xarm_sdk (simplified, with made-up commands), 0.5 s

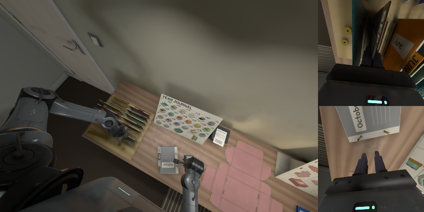R 244 -156 100, -2 4 -100, 88 47 0, 24. L 204 305 91, 0 0 -100, 100 4 0, 8. Base. Head 29 68. Camera 210 27 981, 33 18 -93, 48 -88 0
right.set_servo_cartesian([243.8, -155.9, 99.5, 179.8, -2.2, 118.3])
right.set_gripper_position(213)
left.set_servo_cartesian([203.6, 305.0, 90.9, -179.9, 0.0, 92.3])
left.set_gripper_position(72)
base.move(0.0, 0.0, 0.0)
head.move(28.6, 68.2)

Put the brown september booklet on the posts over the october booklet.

left.set_servo_cartesian([204.1, 305.0, 114.5, -179.9, -0.1, 92.3])
left.set_gripper_position(45)
base.move(0.0, -0.2, 0.0)
